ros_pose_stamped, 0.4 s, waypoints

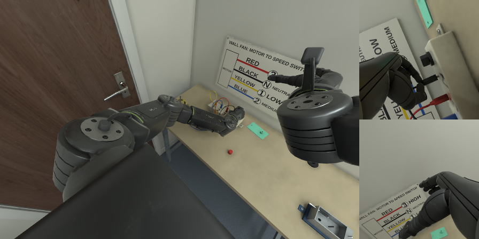R 482 71 471, 63 68 -37, 75 -65 10, 81, tips 13 -10 103, 18 89 104, 3 90 105, -11 90 102, -24 88 86. L 686 221 71, 64 67 -37, -73 68 -6, 0, tips 14 -31 91, 16 -45 92, 6 -36 54, -8 -34 50, -18 -33 45. Camera 103 55 658, 42 45 -79, 72 -69 0
right_pose: {position: {x: 0.4825, y: 0.0709, z: 0.4714}, orientation: {x: -0.740, y: -0.371, z: -0.526, w: 0.194}}
right_gripper: {position: 0.0806}
right_thumb: {thumb_x: 0.0125, thumb_y: -0.0103, thumb_z: 0.1033}
right_index: {index_x: 0.0178, index_y: 0.0890, index_z: 0.1043}
right_middle: {middle_x: 0.0033, middle_y: 0.0896, middle_z: 0.1053}
right_ring: {ring_x: -0.0106, ring_y: 0.0899, ring_z: 0.1022}
right_little: {little_x: -0.0236, little_y: 0.0879, little_z: 0.0858}
left_pose: {position: {x: 0.6860, y: 0.2205, z: 0.0712}, orientation: {x: -0.348, y: 0.752, z: 0.202, w: 0.522}}
left_gripper: {position: 0.0000}
left_thumb: {thumb_x: 0.0135, thumb_y: -0.0313, thumb_z: 0.0906}
left_index: {index_x: 0.0156, index_y: -0.0453, index_z: 0.0924}
left_middle: {middle_x: 0.0058, middle_y: -0.0364, middle_z: 0.0541}
left_ring: {ring_x: -0.0080, ring_y: -0.0336, ring_z: 0.0497}
left_little: {little_x: -0.0176, little_y: -0.0328, little_z: 0.0449}

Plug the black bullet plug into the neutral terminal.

right_pose: {position: {x: 0.4837, y: 0.0705, z: 0.4709}, orientation: {x: -0.740, y: -0.372, z: -0.525, w: 0.194}}
left_pose: {position: {x: 0.6849, y: 0.2215, z: 0.0571}, orientation: {x: -0.347, y: 0.754, z: 0.202, w: 0.520}}
left_thumb: {thumb_x: 0.0163, thumb_y: -0.0454, thumb_z: 0.0816}
left_index: {index_x: 0.0191, index_y: -0.0298, index_z: 0.0813}
left_middle: {middle_x: 0.0058, middle_y: -0.0374, middle_z: 0.0531}
left_ring: {ring_x: -0.0080, ring_y: -0.0346, ring_z: 0.0477}
left_little: {little_x: -0.0176, little_y: -0.0338, little_z: 0.0439}
